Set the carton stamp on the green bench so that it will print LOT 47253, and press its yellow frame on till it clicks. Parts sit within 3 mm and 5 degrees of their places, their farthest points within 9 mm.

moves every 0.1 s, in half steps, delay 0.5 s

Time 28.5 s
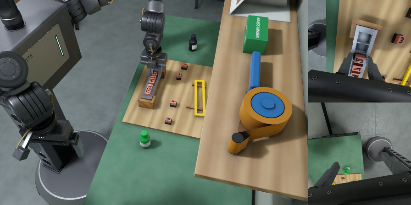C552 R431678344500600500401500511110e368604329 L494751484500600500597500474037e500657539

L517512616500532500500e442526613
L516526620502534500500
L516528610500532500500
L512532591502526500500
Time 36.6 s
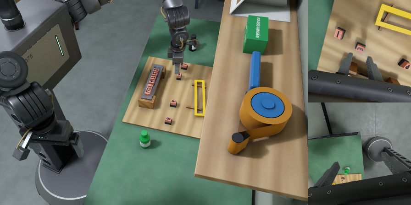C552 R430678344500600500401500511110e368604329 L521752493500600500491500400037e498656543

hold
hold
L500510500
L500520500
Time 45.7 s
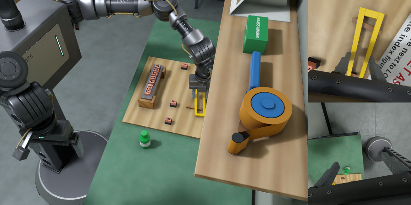C552 R430678344500600500401500511110e368604329 L545763460500600500600500492047e506669500

L457456514500504500500
L432452520498506500500e496452564
L411456529500508500500e494458580
L396460533500510502500e491464575
L392464534500512502500e489474573
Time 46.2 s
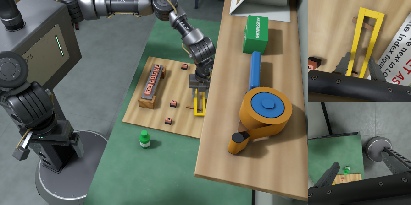C552 R431678344500600500401500511110e368604329 L545762460500600500600500492046e506668501

L390464534500512502500e486472565
L390464534502512502500e486472552
L394468534502512502500
L398472533502510502500
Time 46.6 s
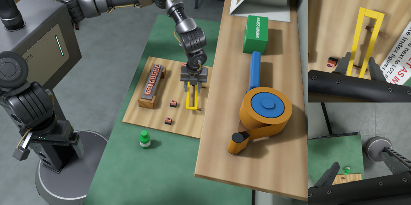C552 R431678344500600500401500511110e368604329 L533754463501600500599499488046e506660512

L411484527500508502500
L426498523500508502500
L449512517
L472522508
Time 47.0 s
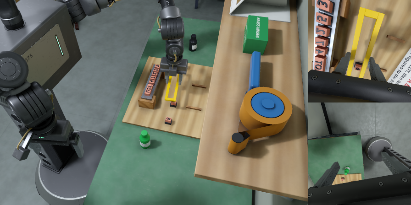C552 R431678344500600500401500511110e368604329 L513747470501600500598499481046e503654525

L490520502
L496512499
hold
hold
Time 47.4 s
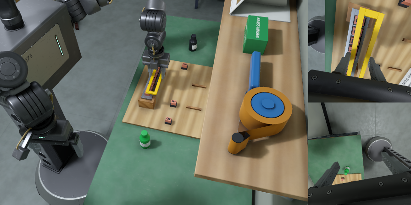C552 R430678344500600500401500511110e368604329 L495743475501600500597499474046e501652532

hold
L502500500
L502502500
L502506502
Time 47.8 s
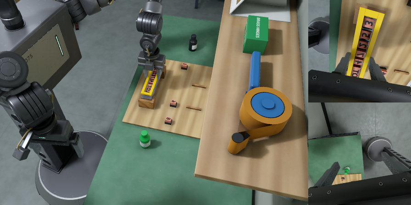C552 R431678344500600500401500511110e368604329 L491747476500600500596500474046e502655531

L500510502
L500510500
L500510500500502500500
L500510500
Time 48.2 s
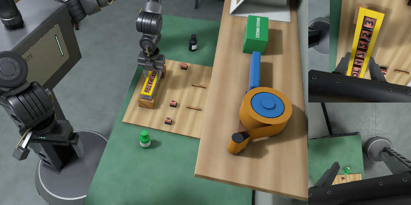C552 R430678344500600500401500511110e368604329 L491747476500600500596500473046e502655531

L498512500
L500512500
L500510500
L500510500e501500494
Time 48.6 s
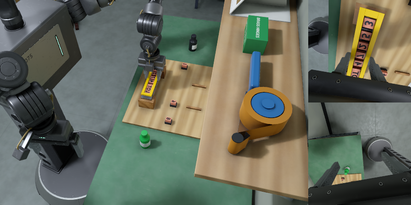C552 R430678344500600500401500511110e368604329 L492748476500600500596500474046e502656531

L500510500
L500512500
hold
hold
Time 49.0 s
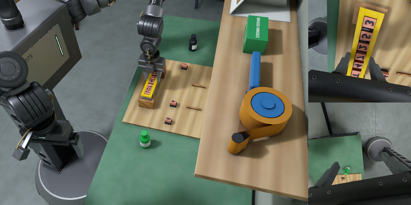C552 R430678344500600500401500511110e368604329 L491750476500600500596500473046e502658531

L502502500
hold
hold
L500502500500500500500
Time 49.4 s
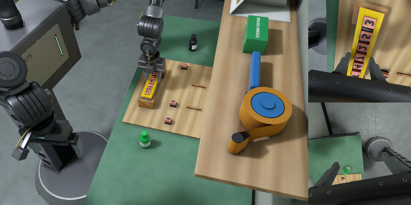C552 R430678344501600500401501511110e368604329 L492751476500600500596500473046e503657530

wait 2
L500504500
L500508500
L500512502
L500516502
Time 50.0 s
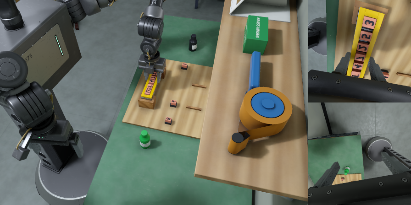C552 R430678344500600500401500511110e368604329 L492751476500600500596500473046e503657530

L500520502
L500524502
L500528502
L500532500
L500534500
hold
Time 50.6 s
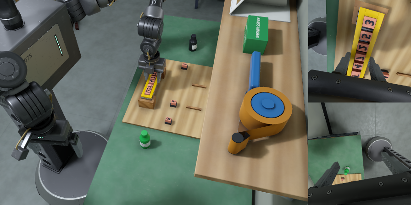C552 R430678344501600500401501511110e368604329 L492751476500600500596500473046e503657530

hold
L500526500
L500518500
L500510500
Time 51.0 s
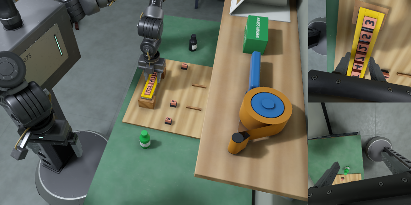C552 R430678344501600500401501511110e369604329 L491751476500600500596500473046e503658530

L500504500
L500500500
L500498500
hold
hold
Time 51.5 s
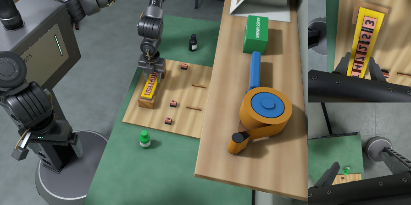C552 R430678344501600500401501511110e368604329 L491751476500600500596500473046e503658530

L500500500
L500502500500500500521
hold
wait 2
L500498500
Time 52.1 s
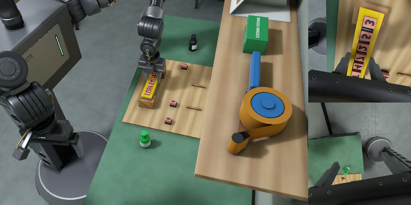C552 R430678344500600500401500511110e368604329 L492751476500600500596500473046e503658530

L500486502
L499470504
L504450513
L510432528e476442539
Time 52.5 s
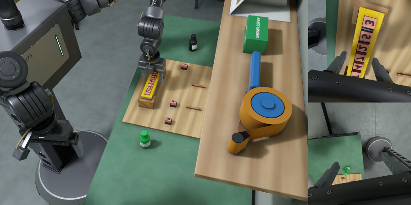C552 R430678344500600500401500511110e368604329 L492751476500600500596500473067e503658530

L520422552e462432565
L526422571e453444584
L528430579e448458589
L529438577e449466581
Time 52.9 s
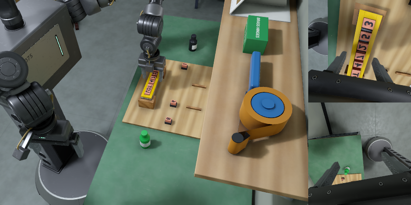C552 R431678344500600500401500511110e368604329 L492748477500600500596500473067e502656531

L527448565e456474564
L520460552500500502500e466490549
L515472537e475492533
L511482524e483490518
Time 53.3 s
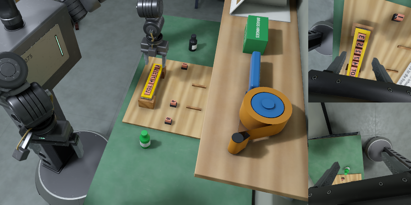C552 R430678344500600500401500511110e368604329 L496733487500600500596500473067e496645543

L506490513
hold
hold
hold
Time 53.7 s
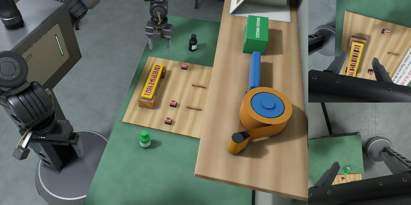C552 R430678344500600500401500511110e368604329 L500723499500600499596500473067e487641556

hold
hold
hold
hold
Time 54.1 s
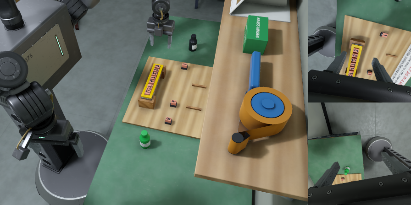C552 R430678344500600500401500511110e368604329 L501722502499600499596500473067e484639559

hold
hold
hold
hold
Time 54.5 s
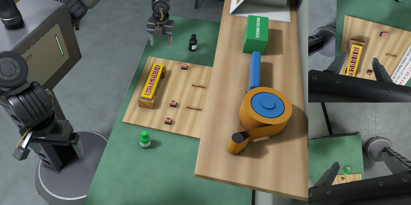C552 R430678344500600500401500511110e368604329 L501722502499600499596500473067e484639559

hold
hold
hold
hold
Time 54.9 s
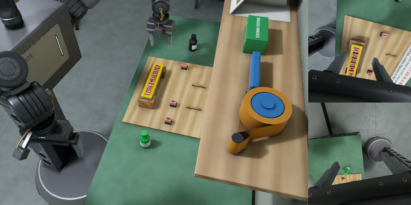C552 R430678344500600500401500511110e368604329 L501722502499600499596500473067e484639559

done
